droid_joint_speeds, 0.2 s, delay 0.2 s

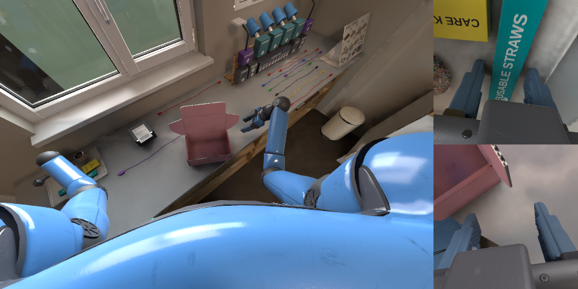R joints 19 17 99 38 -110 -70, 545 -242 146, 21 54 -81, 92 -39 -2, 65. L joints 50 36 52 -15 -83 -109, 410 695 21, -14 24 -96, -87 -49 0, 48. Torso joints 672. Base. Camera 95 -11 800, 47 -8 -88, -16 -99 0

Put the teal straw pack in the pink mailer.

[0.00, 0.00, 0.00, 0.00, 0.00, 0.00, 0.31, 0.00, 0.01, -0.02, 0.00, 0.01, 0.00, 0.88, 0.000, 0.000, 0.000, 0.00]
